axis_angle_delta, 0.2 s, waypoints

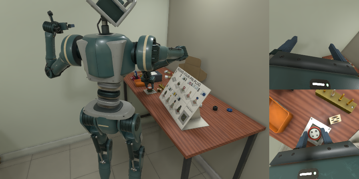R 481 -152 49, 41 -9 -91, -22 -98 0, 45. L 328 457 560, 98 19 -7, 19 -98 2, 110. Base. Camera -773 -374 674, 86 25 -46, 26 -96 -3

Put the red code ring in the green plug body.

right position: 0.0 0.0 -0.6; gripper: 4.0
base: 0.0 0.0 0.0
